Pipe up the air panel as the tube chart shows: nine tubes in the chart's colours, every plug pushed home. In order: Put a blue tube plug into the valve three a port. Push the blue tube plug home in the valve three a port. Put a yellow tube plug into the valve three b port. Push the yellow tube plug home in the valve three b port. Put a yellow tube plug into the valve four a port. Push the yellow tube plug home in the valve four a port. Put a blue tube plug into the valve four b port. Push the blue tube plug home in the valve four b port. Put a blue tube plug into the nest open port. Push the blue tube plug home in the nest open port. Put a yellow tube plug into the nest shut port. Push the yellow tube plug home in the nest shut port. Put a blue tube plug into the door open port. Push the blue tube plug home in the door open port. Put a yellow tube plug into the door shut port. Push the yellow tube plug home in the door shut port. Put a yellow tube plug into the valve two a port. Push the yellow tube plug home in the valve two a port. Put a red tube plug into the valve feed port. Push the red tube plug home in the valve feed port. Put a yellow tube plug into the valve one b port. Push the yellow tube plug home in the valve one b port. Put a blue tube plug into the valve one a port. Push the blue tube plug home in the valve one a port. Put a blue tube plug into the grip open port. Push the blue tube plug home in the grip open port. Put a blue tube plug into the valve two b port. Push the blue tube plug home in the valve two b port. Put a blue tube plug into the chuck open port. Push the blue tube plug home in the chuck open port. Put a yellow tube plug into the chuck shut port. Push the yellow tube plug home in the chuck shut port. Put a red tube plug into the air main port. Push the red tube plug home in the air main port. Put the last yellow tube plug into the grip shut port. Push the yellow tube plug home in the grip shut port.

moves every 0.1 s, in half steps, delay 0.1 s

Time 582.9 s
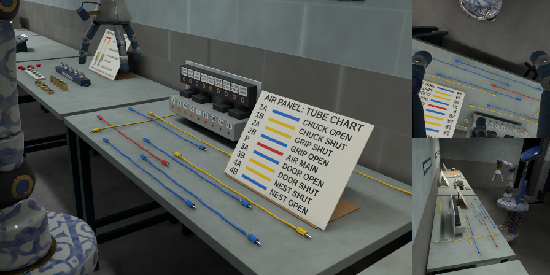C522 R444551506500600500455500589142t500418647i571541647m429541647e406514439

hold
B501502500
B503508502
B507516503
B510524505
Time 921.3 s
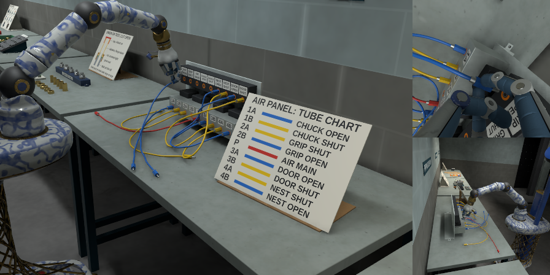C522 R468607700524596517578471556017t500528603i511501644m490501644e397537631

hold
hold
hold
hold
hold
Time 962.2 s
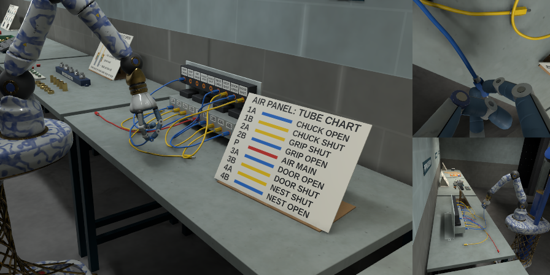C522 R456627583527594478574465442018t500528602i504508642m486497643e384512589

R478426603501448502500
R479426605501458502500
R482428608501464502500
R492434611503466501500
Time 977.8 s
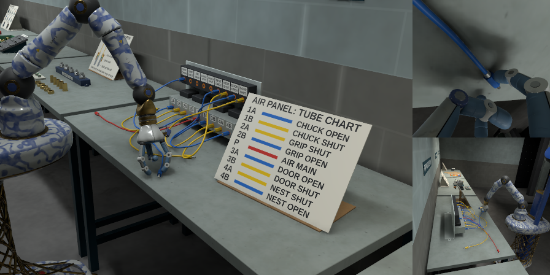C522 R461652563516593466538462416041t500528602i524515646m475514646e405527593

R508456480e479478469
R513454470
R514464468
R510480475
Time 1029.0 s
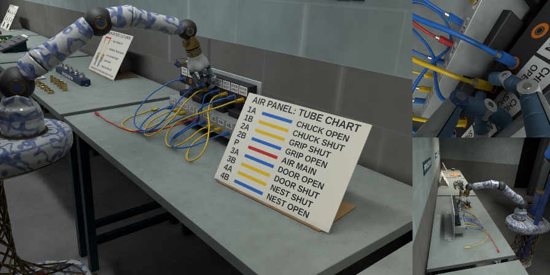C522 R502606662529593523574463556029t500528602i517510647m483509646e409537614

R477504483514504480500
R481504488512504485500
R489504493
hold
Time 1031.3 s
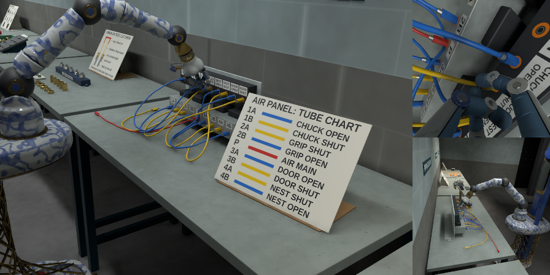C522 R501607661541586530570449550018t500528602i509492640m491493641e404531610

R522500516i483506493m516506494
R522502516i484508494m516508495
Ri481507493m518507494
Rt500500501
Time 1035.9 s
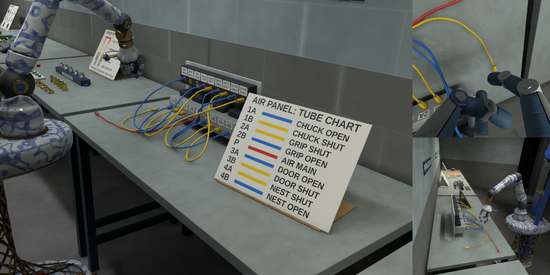C522 R419605696504593536510464593029t500529602i517509646m484510647e377513611

R399566550508456504500
R406580545508458506500
R413590541511458507500
R416596540513460506500
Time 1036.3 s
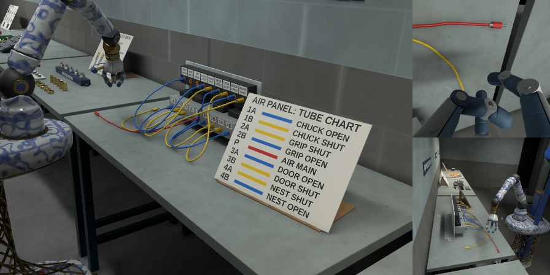C522 R398619706490591540482459589029t500528603i517509646m484510647e380516617

R419596536514462504500
R425586534514464504500
R434574529514470504500
R454554520511478502500
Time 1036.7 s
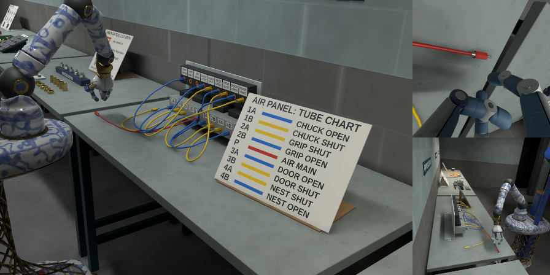C522 R381638714476587543460451577029t500529602i517509646m484510647e391528626

R472534512507486502500
R489516506504494501500
R496506501
hold
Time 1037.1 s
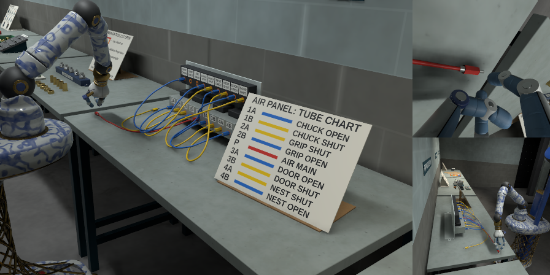C522 R376644716471585544454447571029t500528603i517509646m484510647e397535630

hold
R505510496492498496500
R507520491487494492500
R507530489483494489500
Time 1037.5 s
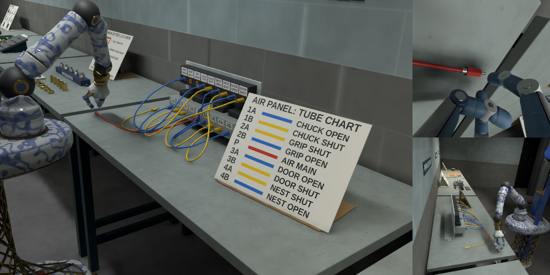C522 R376646715473587540451451573029t500528603i517509646m484510647e395535632

R507532489481496488500
R506526494486496490500
R501518497492498494500
R501508497497500497500
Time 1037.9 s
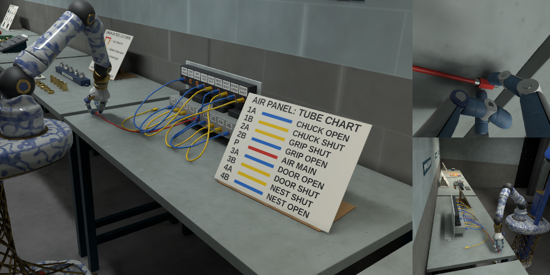C522 R378651714477592531447461575029t500529602i517509646m484510647e390536637

hold
hold
hold
R501500502
hold
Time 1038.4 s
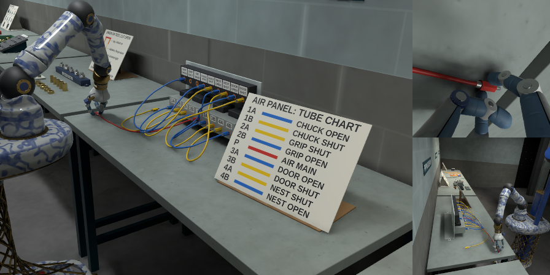C522 R378652714478593531446462576029t500528603i517509646m484510647e389536638

hold
R502500499
hold
hold
Ri491496501m508495500
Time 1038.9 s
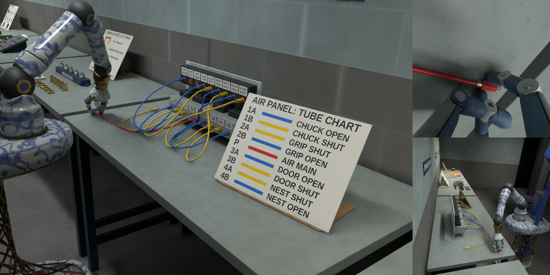C522 R378652714478593531446462576029t500528603i517509646m484510647e389536638

Ri483491492m517490491
Ri482490490m518489489
Ri481490488m516491489
Ri480494488
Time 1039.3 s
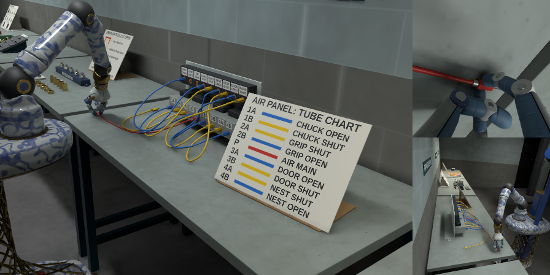C522 R378652714478593531446462576019t500529602i512502644m489502644e389536638

Ri479498488
hold
hold
Ri481498489m516497492
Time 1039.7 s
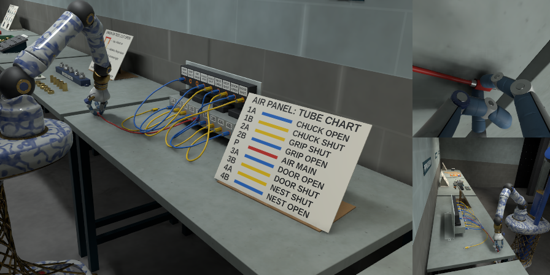C522 R378652714478593531446462576018t500528602i510502643m488501644e389536638

hold
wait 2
R502484499
R503464497500502500500
R509438482498508501500
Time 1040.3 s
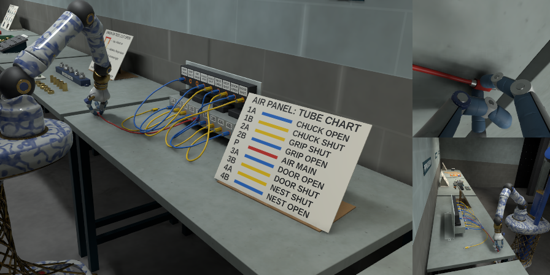C522 R378650714478593531447462576018t500528603i509502643m488500644e388534636

R517422464497520499500
R528420441495542498500
R535428424493562498500
R544432413494572500500
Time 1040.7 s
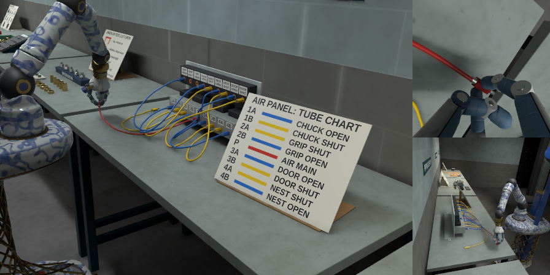C522 R382637707484593532459464584018t500529602i508503643m487499644e382523628

R551434408497570499500
R560434409500560500500
R567434411500548500500
R575434417498534501500
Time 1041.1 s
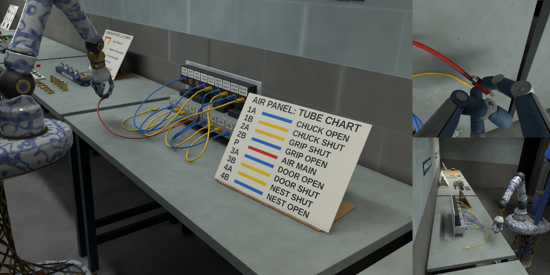C522 R392623689501594535502465594017t500528603i508504643m487499644e368510612

R581436421498524501500
R584436424498520501500
R587438427498520501500
R594442436497522499500
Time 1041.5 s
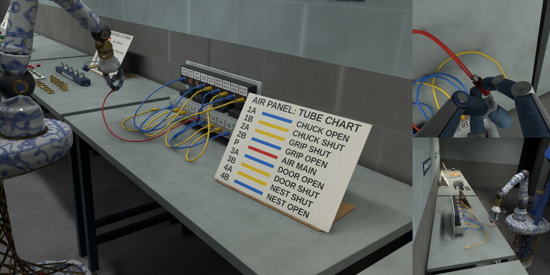C522 R411608670508594534523465591017t500528602i507505643m487498644e360505598

R604450445497524499500
R613460459498530501500
R619470471498538501500
R624480486497544499500
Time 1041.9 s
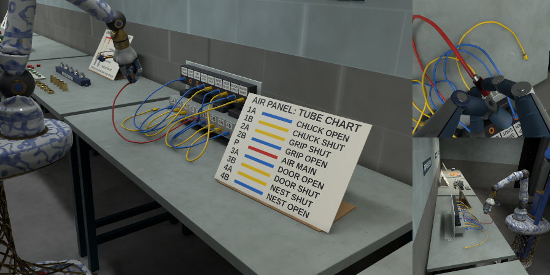C522 R429599661513594532537466586017t500529602i507505643m487497644e363506597

R624488504499544498500
R623496525498542501500
R619502543496540501500
R611512563496538501500
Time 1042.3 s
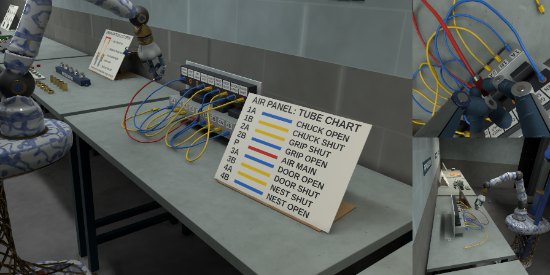C522 R459596662521595524564468570017t500528603i507505643m487497643e382514608

R598524574496536501500
R581540567498522501500
R563552554499508498500
R542546534
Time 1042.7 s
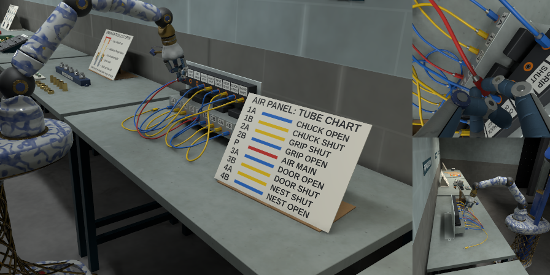C522 R476600674522596517578472556017t500529602i507505643m487497643e395527620

R524532521
R512516511501500497500
hold
hold
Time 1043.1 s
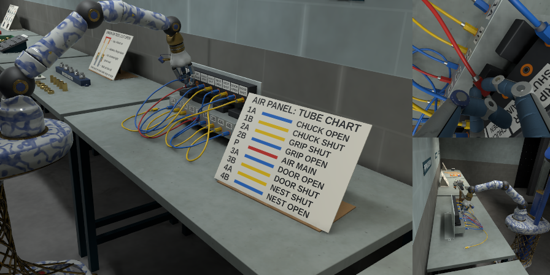C522 R482607679523596517578471556017t500528603i507505643m487497643e401535624

hold
R503500508500492500500
R505502515500486500500
R504504518500484500500
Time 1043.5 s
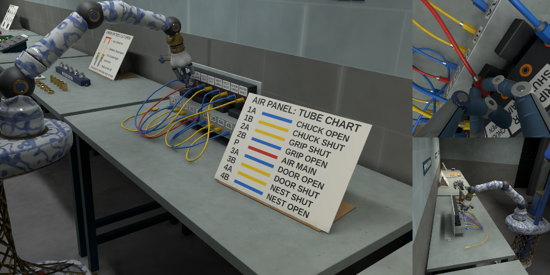C522 R483607680523596518576471558017t500528602i507505643m487497643e402537625

R503504516502484499500
R503502514502486499500
R504502511500490500500
R503500508500494500500
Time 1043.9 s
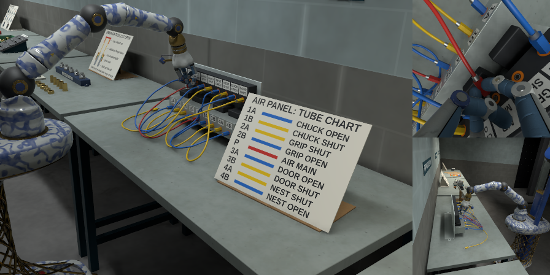C522 R483608683521596520570470565017t500529602i507505643m487497643e404539625

hold
R499500498
hold
hold
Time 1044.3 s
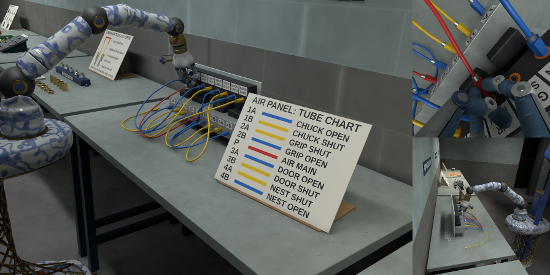C522 R484608684521596521568470567017t500528603i507505643m487497643e404540625

R502498499
R504498501
R505500502
R505500502
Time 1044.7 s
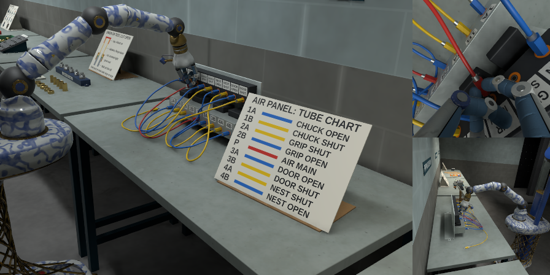C522 R484608684521596521568470567017t500529602i507505643m487497643e404540625

R505500502
R505500502
hold
hold
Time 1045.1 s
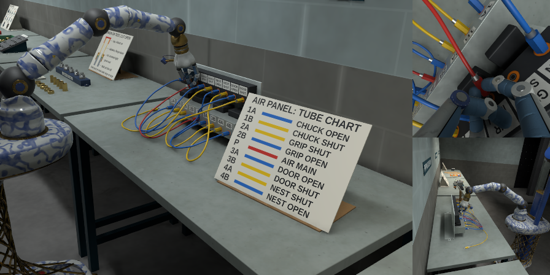C522 R485608685521596521568471567017t500528603i506505642m488496643e405542626

hold
hold
hold
R501498497500502500500
